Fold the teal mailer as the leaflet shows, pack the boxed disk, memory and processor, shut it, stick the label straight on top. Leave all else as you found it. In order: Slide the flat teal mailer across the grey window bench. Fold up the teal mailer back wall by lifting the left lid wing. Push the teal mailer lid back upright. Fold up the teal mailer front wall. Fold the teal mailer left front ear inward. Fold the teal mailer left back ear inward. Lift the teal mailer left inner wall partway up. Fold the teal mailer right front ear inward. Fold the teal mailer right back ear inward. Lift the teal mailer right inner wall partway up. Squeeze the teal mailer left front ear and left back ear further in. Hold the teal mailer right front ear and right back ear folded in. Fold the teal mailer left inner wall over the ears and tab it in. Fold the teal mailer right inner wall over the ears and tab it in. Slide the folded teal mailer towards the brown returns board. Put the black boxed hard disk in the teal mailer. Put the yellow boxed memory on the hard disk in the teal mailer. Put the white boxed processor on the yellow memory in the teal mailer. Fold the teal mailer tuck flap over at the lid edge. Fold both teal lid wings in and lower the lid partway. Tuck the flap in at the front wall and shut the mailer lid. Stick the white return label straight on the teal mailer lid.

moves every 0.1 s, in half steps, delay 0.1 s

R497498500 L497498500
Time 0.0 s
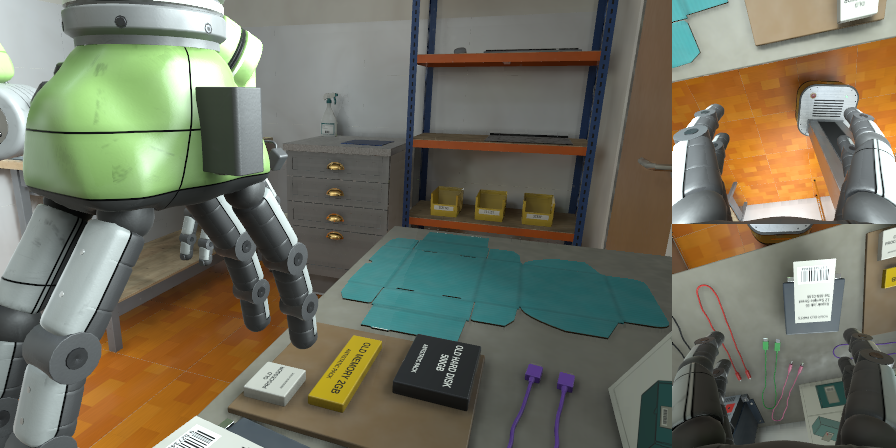C516 R483534304500600500556500583126t518426647i518574647m482574647r482426647e410488320 L467552418500600500444500417126t518574647i518426647m482426647r482574647e393511416

hold
Re503496500 Le506514500
hold
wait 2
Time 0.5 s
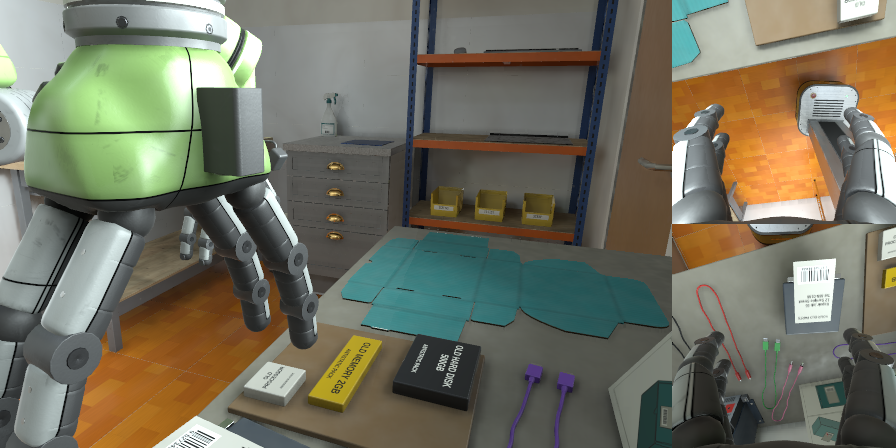C516 R483534304500600500556500583126t518426647i518574647m482574647r482426647e410488320 L467552418500600500444500417126t518574647i518426647m482426647r482574647e393513416

hold
hold
B500502500
B500506501
B499512503
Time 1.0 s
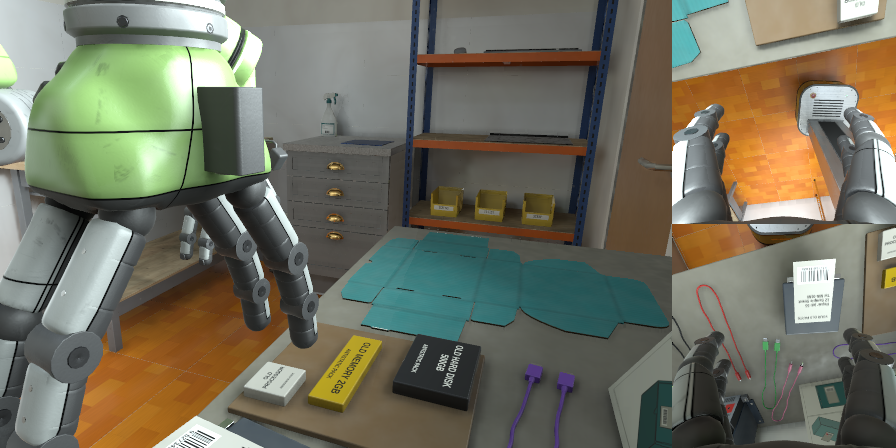C516 R484534304500600500556500583126t518426647i518574647m482574647r482426647e410488321 L467552418500600500444500417126t518574647i518426647m482426647r482574647e394513416

B498518504
B498524505
B498530506
B497535507
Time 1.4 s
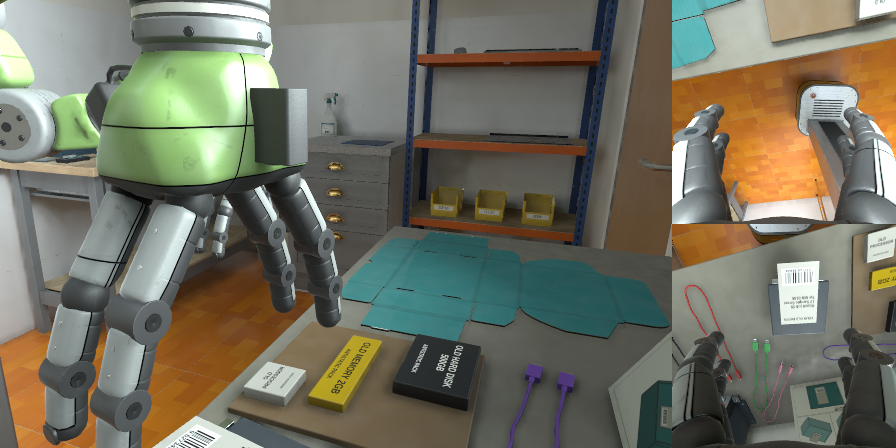C516 R488534312500600500555500584126t518426647i518574647m482574647r482426647e414488326 L470552426500600500445500416126t518574647i518426647m482426647r482574647e396513422

B497540508
B497544509
B496548509
B496552510
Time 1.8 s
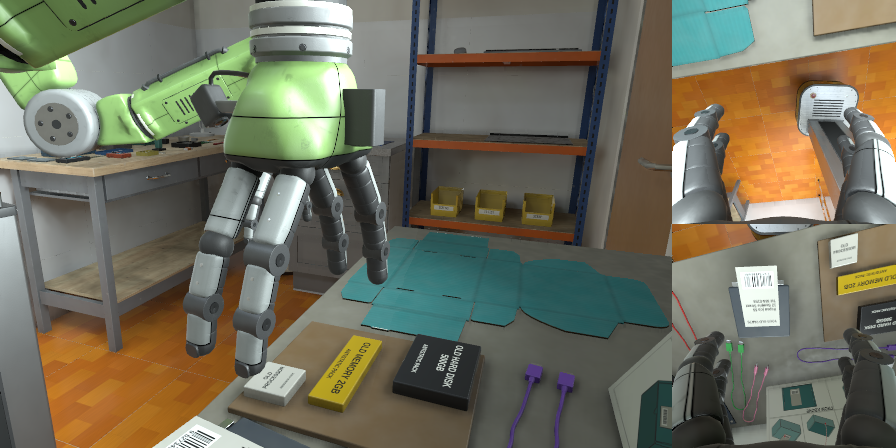C516 R500534333500600500552500585126t518426647i518574647m482574647r482426647e426488346 L479552446500600500448500415126t518574647i518426647m482426647r482574647e405513441

B495556511
B495559512
B495561512
B495563513
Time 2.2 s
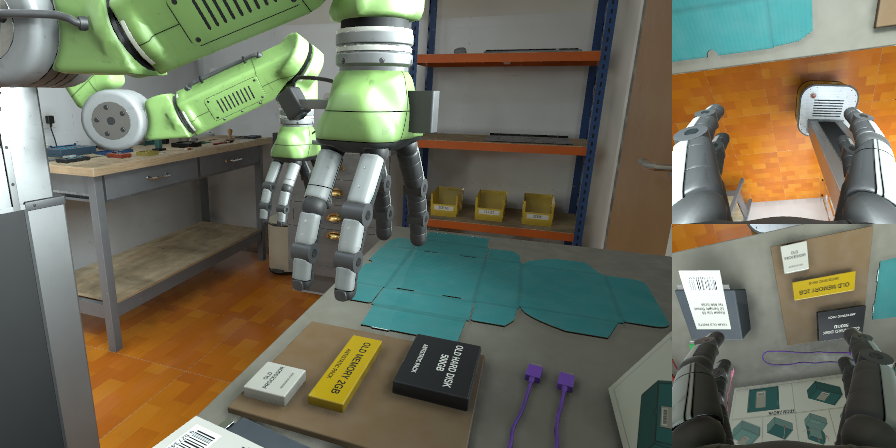C516 R511534355500600500550500587126t518426647i518574647m482574647r482426647e435488363 L487552468500600500450500413126t518574647i518426647m482426647r482574647e412513458

B495565513
B495566513
B495567513
B494567514
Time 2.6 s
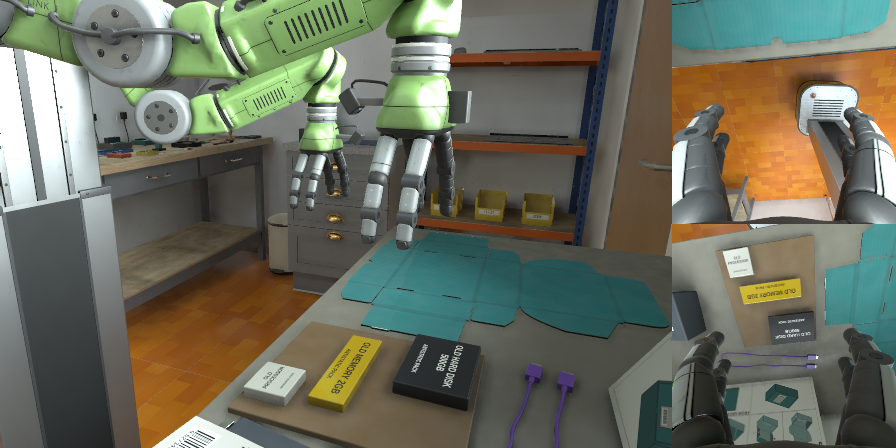C516 R525534384500600500547500588126t518426647i518574647m482574647r482426647e449488389 L497552496500600500453500412126t518574647i518426647m482426647r482574647e423513483

B494566514
B494565513
B495563512
B495561512
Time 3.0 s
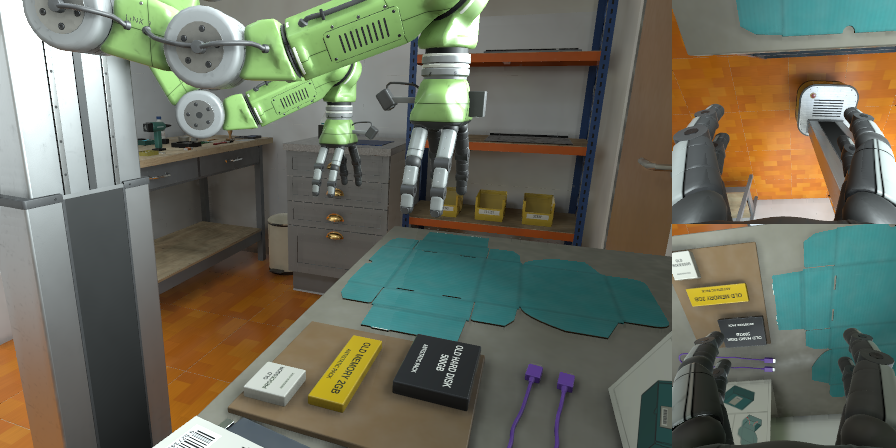C516 R538534415500600500543500590126t518426647i518574647m482574647r482426647e461488417 L506552526500600500457500410126t518574647i518426647m482426647r482574647e432513509

B495558512
B495555511
B496551510
B497547510
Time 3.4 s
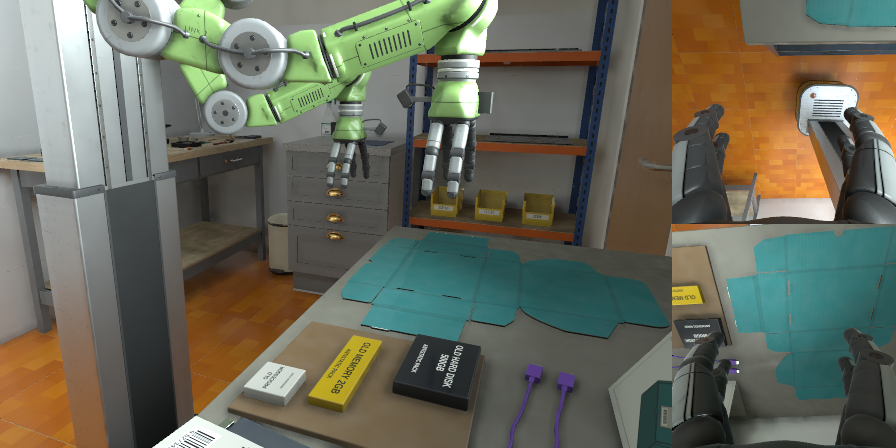C516 R550534444500600500540500592126t518426647i518574647m482574647r482426647e474488447 L513552554500600500460500408126t518574647i518426647m482426647r482574647e441513538

B497542509
B497537508
B497532506
B498528505
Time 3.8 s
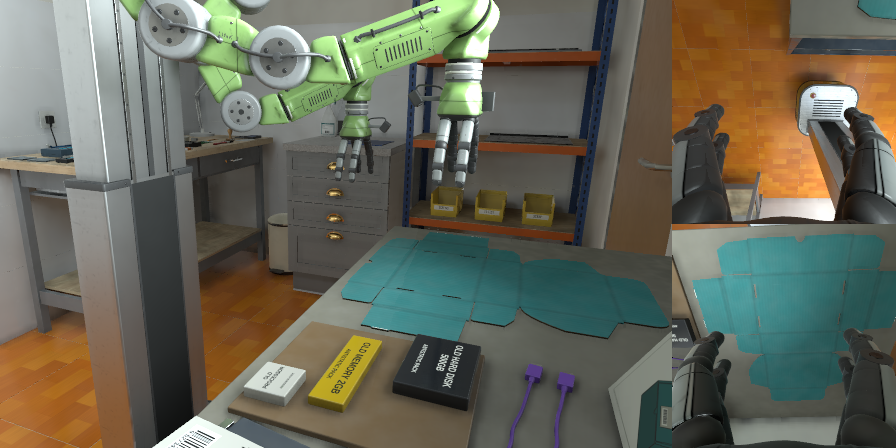C516 R556534461500600500538500592126t518426647i518574647m482574647r482426647e479488460 L517553570500600500462500408126t518574647i518426647m482426647r482574647e444513551

B499522504
B499516503
B499510502
hold
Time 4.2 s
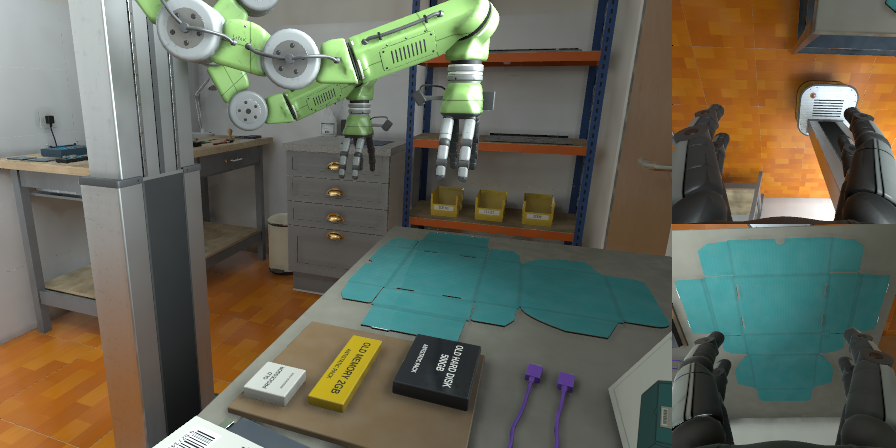C516 R559534471500600500537500593126t518426647i518574647m482574647r482426647e483488470 L519553579500600500463500407126t518574647i518426647m482426647r482574647e447513560

hold
hold
R496502499 L497502497
R499514502e502514501 L499514502e504516501
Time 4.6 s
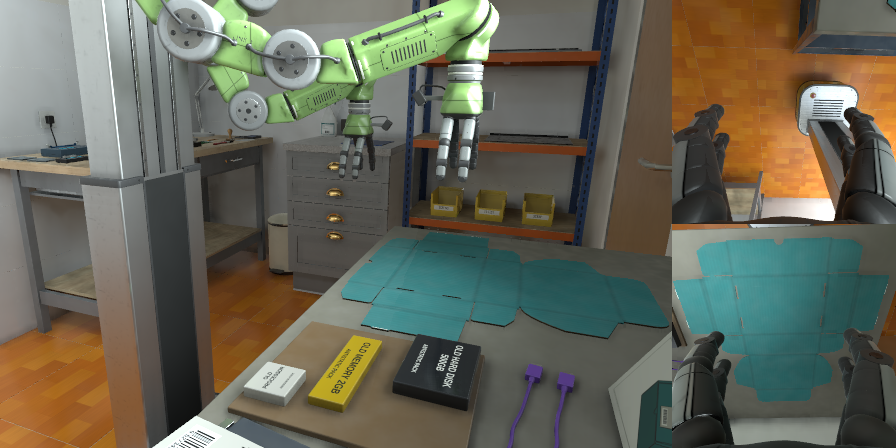C516 R559534470500600500537500593126t518426647i518574647m482574647r482426647e483488471 L518552579500600500463500407126t518574647i518426647m482426647r482574647e447513561

R499530504e503530500 L499532504e503532500
R499546502e501544498 L499546502e500544500
R497554500e500550500 L498556499e500550500
R497554497e500550500 L498552499e500552500
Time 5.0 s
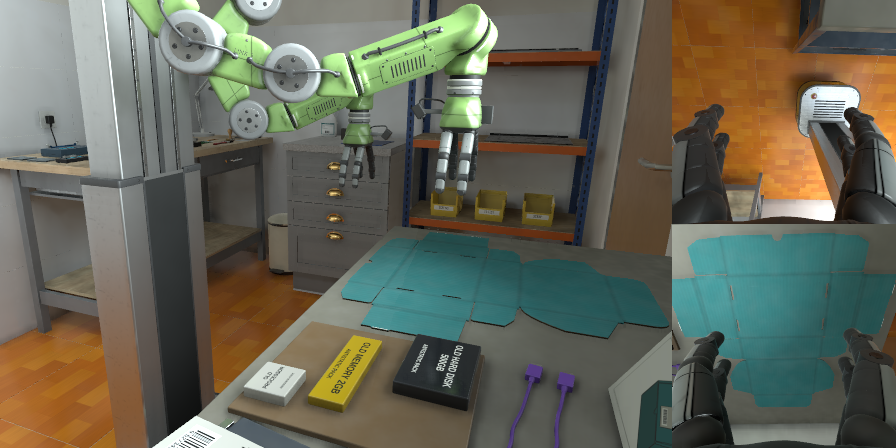C516 R559543471500600500537500593126t518426647i518574647m482574647r482426647e483496471 L519562579500600500463500407126t518574647i518426647m482426647r482574647e447521561

R497546497e501546498 L497546500e502548501
R497542497e503544500 L496542499e500546500
R496542499e501546498 L496544499e500546500
R497542500e503544500 L498542499e502546501
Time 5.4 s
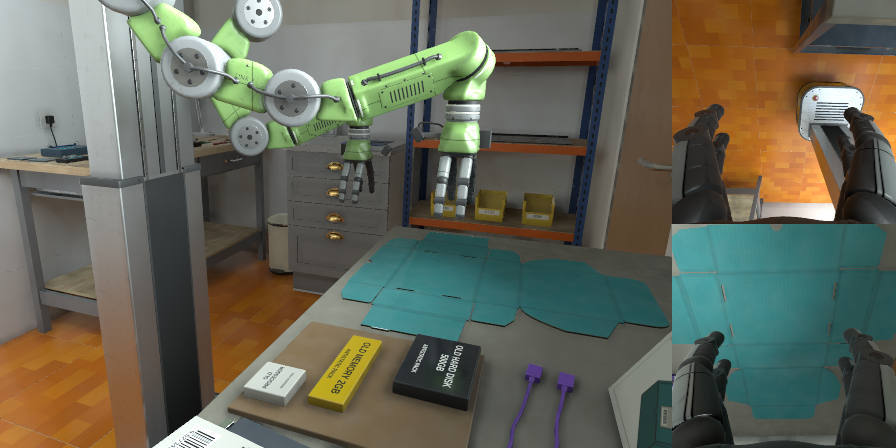C516 R559551471500600500537500593126t518426647i518574647m482574647r482426647e483504471 L519570579500600500463500407126t518574647i518426647m482426647r482574647e447528561

R497530500e503538500 L498530499e504538501
R497514500 L497514500
hold
hold
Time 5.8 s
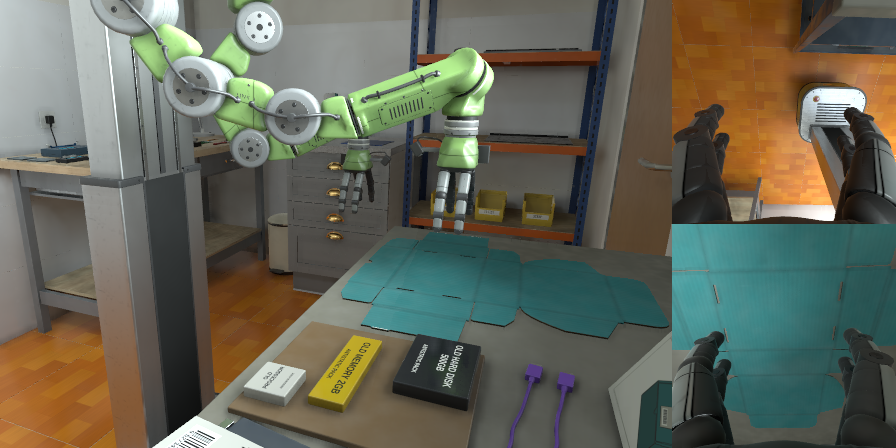C516 R559557471500600500537500593126t518426647i518574647m482574647r482426647e483511471 L519575579500600500463500407126t518574647i518426647m482426647r482574647e447535561

hold
hold
hold
R498502496498498499500
R496506486493494499500
